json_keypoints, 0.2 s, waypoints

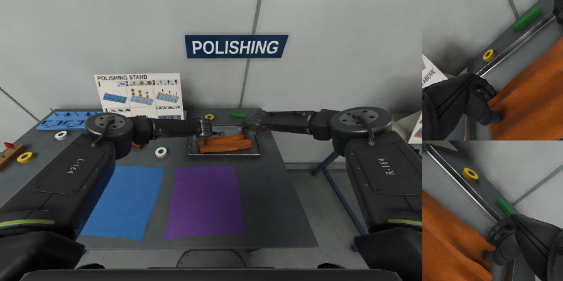R 668 -179 18, 0 0 -100, 100 9 0, 31, tips 13 18 104, 18 62 105, 4 62 105, -11 62 103, -23 64 92. L 626 31 17, 0 0 -100, -99 -15 0, 34, tips 12 -16 104, 18 -62 105, 4 -62 105, -11 -64 102, -23 -65 91. Base. Head 0 48. Camera 133 -1 566, 67 0 -74, 0 -100 0
{"right": {"points": [667.8, -179.1, 138.1, 642.9, -181.0, 18.0, 693.4, -176.2, 18.2], "thumb": [12.7, 18.2, 104.0], "index": [17.5, 61.6, 105.1], "middle": [3.6, 61.5, 105.2], "ring": [-10.8, 62.1, 102.5], "little": [-23.1, 64.0, 92.0]}, "left": {"points": [625.8, 30.8, 137.1, 599.2, 27.1, 17.1, 652.5, 35.2, 17.2], "thumb": [12.5, -15.9, 104.4], "index": [17.5, -62.5, 105.2], "middle": [3.6, -62.4, 105.2], "ring": [-10.7, -63.6, 102.4], "little": [-23.3, -65.0, 91.5]}, "base": [0.0, 0.0, 0.000], "head": [-0.001, 0.838]}

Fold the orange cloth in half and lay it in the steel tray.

{"right": {"points": [668.0, -179.5, 136.2, 645.0, -181.3, 16.1, 691.6, -176.9, 16.3], "thumb": [12.7, 20.6, 104.5], "index": [17.5, 58.6, 105.1], "middle": [3.6, 57.5, 105.2], "ring": [-10.8, 57.1, 102.5], "little": [-23.1, 61.0, 92.0]}, "left": {"points": [626.0, 30.6, 135.6, 602.4, 27.4, 15.6, 649.9, 34.7, 15.6], "thumb": [12.5, -19.9, 104.4], "index": [17.5, -59.0, 105.2], "middle": [3.6, -58.4, 105.2], "ring": [-10.7, -59.5, 102.4], "little": [-23.4, -60.0, 91.5]}, "base": [0.0, -0.1, 0.000]}
